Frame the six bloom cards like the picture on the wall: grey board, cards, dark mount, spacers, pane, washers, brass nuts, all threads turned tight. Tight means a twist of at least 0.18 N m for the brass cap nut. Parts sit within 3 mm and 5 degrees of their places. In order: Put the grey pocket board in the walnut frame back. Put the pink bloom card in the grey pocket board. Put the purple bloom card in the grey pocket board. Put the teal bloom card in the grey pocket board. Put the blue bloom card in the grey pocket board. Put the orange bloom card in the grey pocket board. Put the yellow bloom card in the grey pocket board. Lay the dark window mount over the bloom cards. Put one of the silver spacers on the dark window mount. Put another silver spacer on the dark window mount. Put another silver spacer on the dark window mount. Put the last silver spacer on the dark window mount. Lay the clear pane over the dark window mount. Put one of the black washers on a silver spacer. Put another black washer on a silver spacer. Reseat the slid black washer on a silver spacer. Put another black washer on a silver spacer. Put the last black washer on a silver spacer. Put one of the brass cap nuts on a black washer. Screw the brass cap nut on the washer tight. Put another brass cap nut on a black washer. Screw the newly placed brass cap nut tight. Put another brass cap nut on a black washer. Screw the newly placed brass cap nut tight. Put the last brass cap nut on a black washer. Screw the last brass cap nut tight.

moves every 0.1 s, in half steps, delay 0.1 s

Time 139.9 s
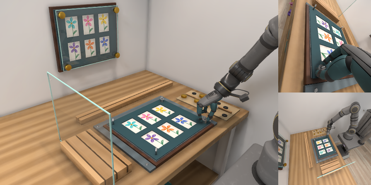C527 R564618430500600500400500492005t513526604i513549606m506538553e597515382

Rt500499500i500501500
Rt500499500i500501500
Rt500498500i500502500
R499496503t500498500i500502500
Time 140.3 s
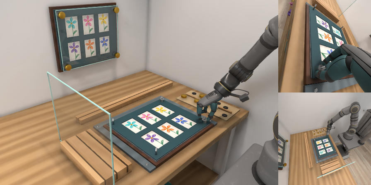C527 R564618430500600500400500492008t513524605i513551606m506538553e597515382

R499472503t500494500i499507500m500500501
R501450506499502498500i499507500m500501503
R505448527499514498500t500498500m500499506
R511462552499528498500m500497505
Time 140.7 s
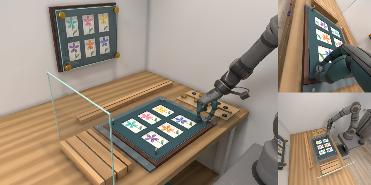C527 R564615430500600500400500492015t513519605i512557606m506538554e597514379

R518482578499542498500i500501499m500499505
R524496596499550498500m500500504
R531504603501556497500
R535506606501558497500
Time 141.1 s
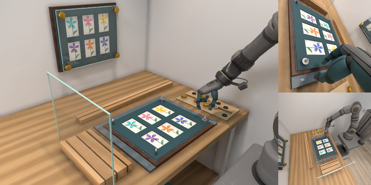C527 R567611443501600499401501515016t513519605i512559605m506536561e597515382

R538508603501558497500
R541508604500560500500
R544508602501560502500
R548510600504558502500
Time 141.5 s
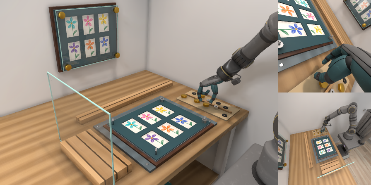C527 R573612460502600498411502546016t513519605i512560605m506537562e598519389

R546516589504552502500
R540524576504546502500
R526530550503532501500
R514530527
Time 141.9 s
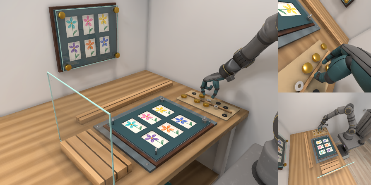C527 R580615474500600499428501570016t513519605i512560605m506537562e598522395

R505522509
hold
hold
R500502500
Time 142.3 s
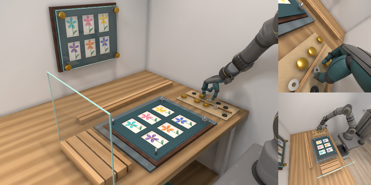C527 R581618476500600500432500573016t513519605i512560605m506537562e599524397

hold
hold
R500506500
R501514497
R501522497
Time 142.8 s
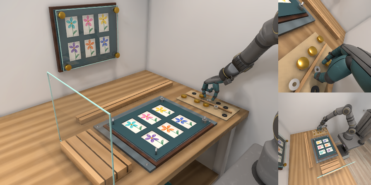C527 R581619476500600500432500573016t513519605i512560605m506537562e599524397

R501524497
R500518500
hold
hold
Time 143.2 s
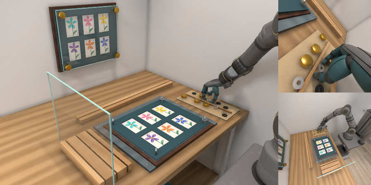C527 R581622475500600500432500573016t513519605i512560605m506537562e600525399

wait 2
Rt500505500i500496500
hold
Rt500505500i500496500
Rt500504500i501496500
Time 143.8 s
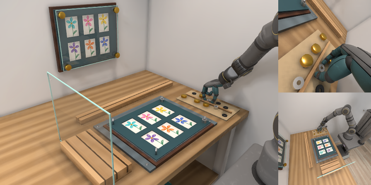C527 R581622475500600500432500573011t513523605i512557605m506537562e600525399

Rt500504500i501496500
R500498500t500504500i501496500
R502496503t500501500i499500500
R502488503t500506498i500495498m500500499
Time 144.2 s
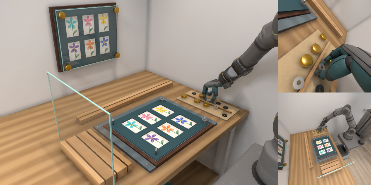C527 R581622475500600500432500573006t513526605i513554605m506537562e600525399

R501468502t501511496i501490497m500500497
R493448493500496500500t501513495i502487496
R469448461501486497500m500500497
R438458423501472497500m500500497
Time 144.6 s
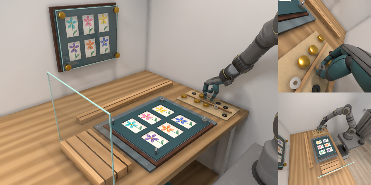C527 R581617475500600500431500572004t513528604i513553605m506537559e599522395

R415472393500462496500
R401480378500456496500m500500497
R395486372500452496500
R394490370498450497500
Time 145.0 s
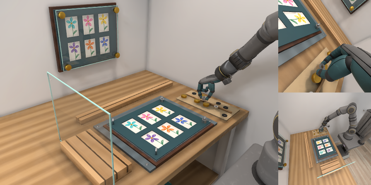C527 R568612459503600501418502557004t512528604i513553605m506537556e596516383

R394492370498450497500t502511497m500500498
R394492370496448498500
R394492370497448499500
R397492371496446500500m500501499
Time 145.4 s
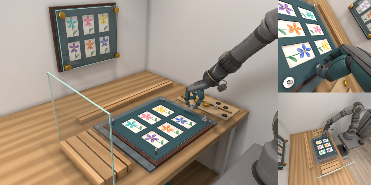C527 R553611440504600501406503535004t513528604i513552605m506537554e594513375

R399492370497446502500
R400494369497446502500
R403494365497446502500
R406494363497448502500
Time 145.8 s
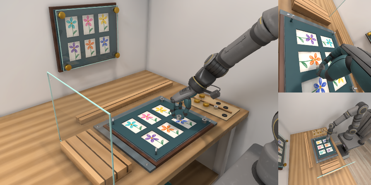C527 R534610416503600501400503502004t513528604i513552605m506538553e591511367

R411492360496448505500
R418492363496450505500
R436504385498458504500
R455514415498468504500
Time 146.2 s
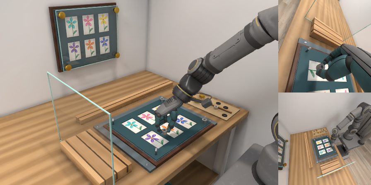C527 R521609396502600501403502477004t513528604i513552605m506538553e590511365

R474516450
hold
hold
R500500500500498500500
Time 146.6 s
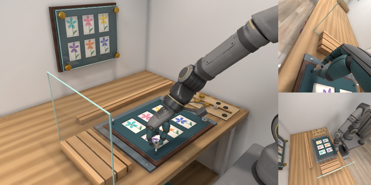C527 R515611385500600500407500463004t513528604i513552605m506538553e588512366

hold
hold
hold
R502504503
R502512503
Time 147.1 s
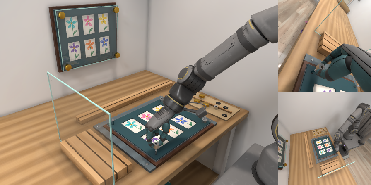C527 R515611385501600500407501463004t513528604i513552605m506538553e588512366

R503520505
R502526503
R502534503
R501538502
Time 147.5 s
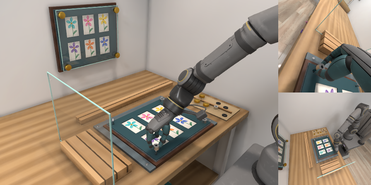C527 R516614385500600500407501463004t513528604i513552605m506538553e586512369

R501530502
hold
hold
hold
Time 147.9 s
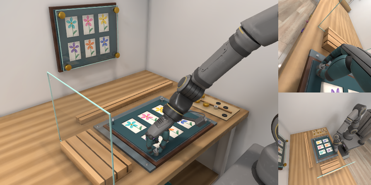C527 R516619385501600500407501463004t513528604i513552605m506538553e585513373

hold
Rt501506498i501494498
Rt500499500i500499500
Ri500501500
Rt500499500i500502500
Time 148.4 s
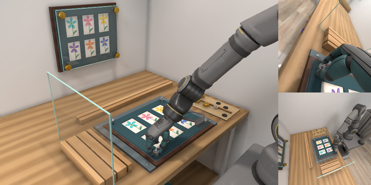C527 R516619385501600500407501463006t513527604i513553605m506538553e585513373

Rt500498500i500502500
R498494501t500497500i500503500
R500470500t500496500i500503500
R502444508498502501500t500496500m500499504
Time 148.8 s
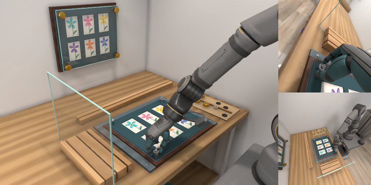C527 R516618385501600500407501463010t512524604i513556605m506538553e585513372

R521442546498516501500t500496500i500502500m500500505
R542460587496532500500m499500505
R564480623494546501500m499500505
R578492638496554500500m500500502
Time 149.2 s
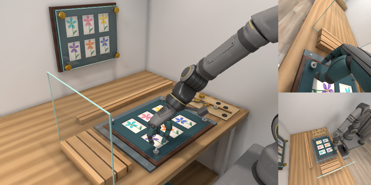C527 R519610393500600499404500472015t512520604i513559605m505537558e589512367

R592496641497558499500m500500502
R601498637500558500500m500500502
R610500632502558499500
R614500627503556498500
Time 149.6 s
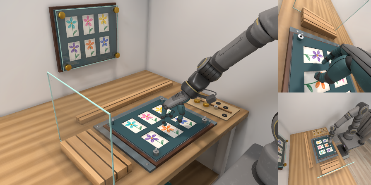C527 R532610413499600497400499500015t512520604i513559605m505537561e591512368

R619502621505556497500m500500501
R622504618506556499500
R627506614504556500500
R629508611504554500500
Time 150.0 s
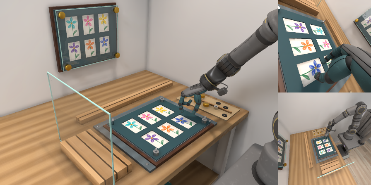C527 R550610433499600499405499531015t512520604i513559605m505537562e594512372

R633510608502554499500
R631514605501552497500
R623522596499550498500
R605532583499542498500
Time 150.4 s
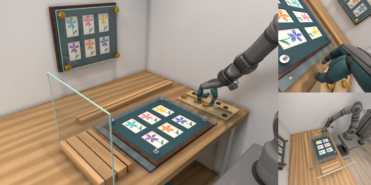C527 R571611451499600501419499558015t512520604i513559605m505537562e596514379

R571536555499528498500
R539536530499516498500
R514524510
hold
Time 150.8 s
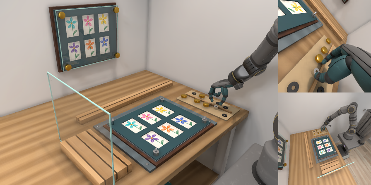C527 R585617462499600500431500573015t512520604i513559605m505537562e599518388

hold
hold
hold
R498508501
R498514501
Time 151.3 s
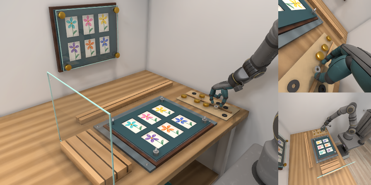C527 R585618462500600500432500573015t512520604i513559605m505537562e599518388

R500522500
R500524500e512508512
R500518500
hold
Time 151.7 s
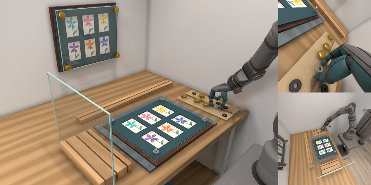C527 R585621462500600500432500573015t512520604i513559605m505537562e600519390

hold
hold
hold
Rt500504500i500496500
hold
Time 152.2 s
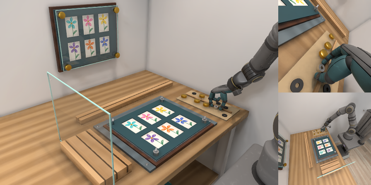C527 R585622462500600500432500573014t512520604i513558605m505537562e601520390

Rt500504500i500496500
Rt500504500i500496500
Ri500496500
Rt500503500i500496500
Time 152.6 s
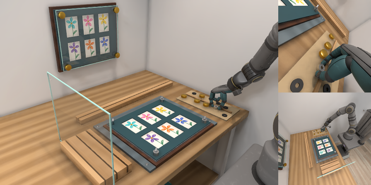C527 R585622462500600500432500573008t513525604i513554605m505537562e601520390

R497496499t500499500i500499500
R495490496t501504499i501495499m500500499
R493468497t501510497i502490497m500500497
R485450495499498498500t501514496i502488496
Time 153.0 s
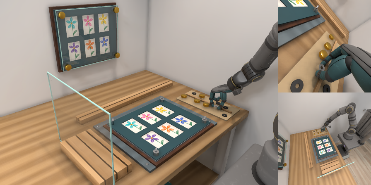C527 R585621461500600500432500573006t513526604i513552605m505537561e600519389

R447450490499492498500m500500497
R401464481496484498500i502488496m500500497
R364478471495478496500
R349486464495474496500m500500497
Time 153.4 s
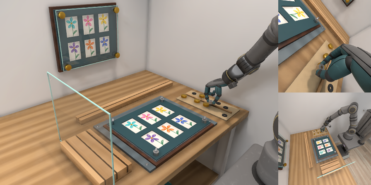C527 R573614459501600498427502568005t513527604i514552605m505537557e596516384

R343488458495474496500i501488496
R341490452496472498500
R341490448496472498500m500500498
R342490445497474499500
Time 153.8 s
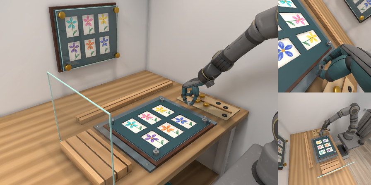C527 R547613451504600496417505556005t513527604i513552605m505537555e590516383

R343488444497474499500
R346488440498474501500m500501498
R345488438501474502500
R346488437502476503500
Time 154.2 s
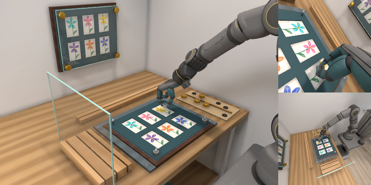C527 R522611441505600496410506543005t513527604i513552605m505538553e582517383

R346488437502476503500
R346488437503476505500
R346490437503476505500
R350492440504478507500
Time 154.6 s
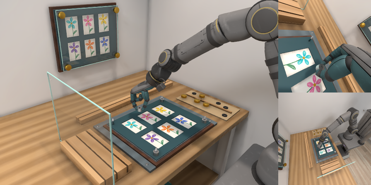C527 R497609431504600498405504531005t513527604i513552605m505538552e572521383

R376504452504482507500
R410516464502486508500
R448516480
R476510491
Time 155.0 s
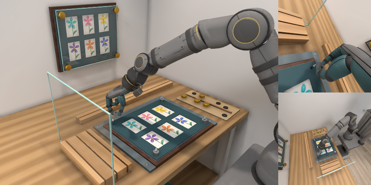C527 R481610425501600500403501523005t513527604i513552605m505538552e565525384

R492502498501498502500
hold
hold
hold
hold
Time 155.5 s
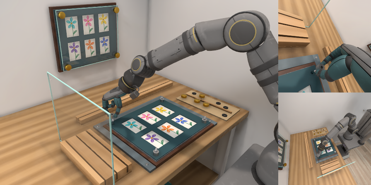C527 R479611424500600500402500522005t513527604i513552605m505538552e563527385

R503500501
R504500502
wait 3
R503504501
R504510502
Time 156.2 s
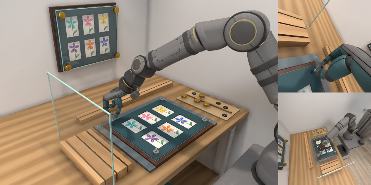C527 R479611424500600500402500522005t513527604i513552605m505538552e564527385

R504518502
R504524502
R501532502
R501536502
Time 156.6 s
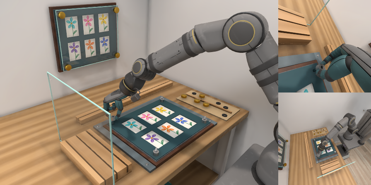C527 R479615424500600500402500522005t513527604i513552605m505538552e563528386

R501528502
hold
hold
hold
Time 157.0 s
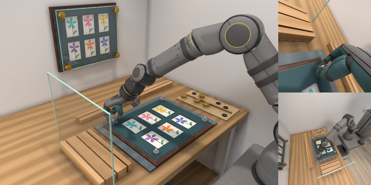C527 R479618424500600500402500522005t513527604i513552605m505538552e562529388

hold
R501500502t501506498i501494498
Rt499500500i500499500
Rt500499500i500501500
Rt500499500i500502500
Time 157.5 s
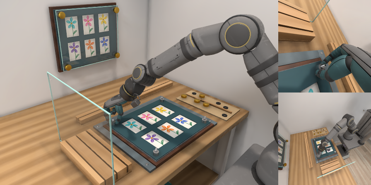C527 R479618424500600500402500522007t513525604i513553605m505538552e562529388

Rt500498500i500502500
R500496500t500497500i500503500
R500476500t500495500i500504500m500499504
R500454500i500504500m500498506
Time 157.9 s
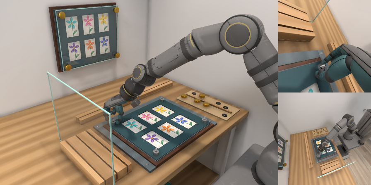C527 R479618424500600500402500522012t513522604i513556605m505538553e562529387

R501446502m500498506
R501454502m500500505
R501470502m500501504
hold
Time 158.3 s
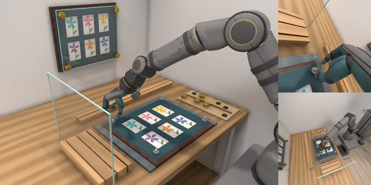C527 R479610424500600500402500522015t513520604i513559605m505536560e564526385

R503494501499500498500
Rm500500501
hold
hold
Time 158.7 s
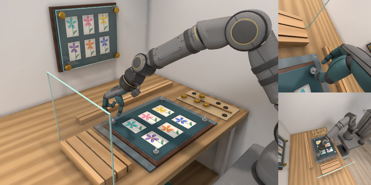C527 R479610424501600500402501522015t513520604i513559605m505537562e564526384

Rt500499500i500502500m500500501
Rt500493502i501509502m499501509
Rt500482501i501519501m498511528
Rt500475499i504524499m498534539
Rt500477498i505521497m501551532
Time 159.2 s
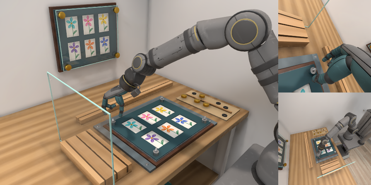C527 R479610424501600500402501522044t513505606i515577607m504546590e564526384

Rt500485498i505513498m502538515
Rm502521502
Ri502501500m501509500
Rm500506500
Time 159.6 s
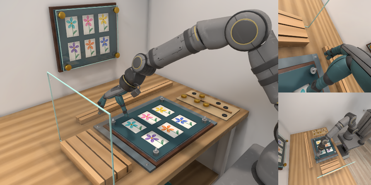C527 R479610424501600500402501522080t513490603i519588605m505586605e564526384

R503490505500496500500t500507501i501496501m500494500
R513466520499482498500t500513501i500490501m500489500
R525438536501466497500t500515501i500487501m500489500
R536416546501456497500t500512500i500489500m500488500
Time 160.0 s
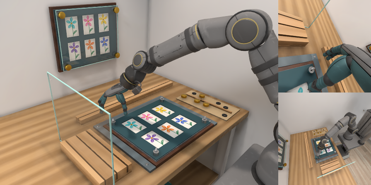C527 R481606427501600500401501514064t513502605i520579606m505579606e566526386

R544404548503450498500t500511500i500490500m500488500e529494520
R551396544504446500500t500511500i500491500m500488500
R556392538508444502500t500505500i500490500m500495500
R560388533509444504500t500504500i500496500m500495500
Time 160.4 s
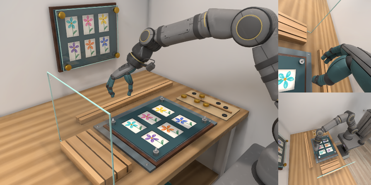C527 R488589434501600503401502485040t513513605i520567606m505566606e571525389

R566386530510444505500t500499500m500499500
R570384525510444505500t500511498i499495499m500493498
R573386519510444505500t500502500i500498500m500498500
R575386515511444507500t501510499i500493499m500495499
